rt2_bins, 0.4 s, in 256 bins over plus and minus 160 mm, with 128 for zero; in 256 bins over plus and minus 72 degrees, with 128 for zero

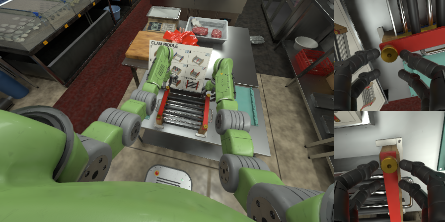R 643 -145 123, 0 0 -100, -9 -100 0, 30, tips 18 -23 147, 18 23 147, -18 23 147, -18 -23 147. L 670 159 123, 0 0 -100, -95 31 0, 29, tips 18 23 146, 18 -22 147, -18 -22 146, -18 23 146. Base. Head 13 60. Camera 101 15 789, 49 11 -87, 23 -97 0

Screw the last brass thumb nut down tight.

0 129 121 128 128 128 178 194 128 128 128 128 128 128 128 128 128 128 128 128 121 129 128 128 128 179 196 128 128 128 128 128 128 128 128 128 128 128 128 128 128 128 128 128
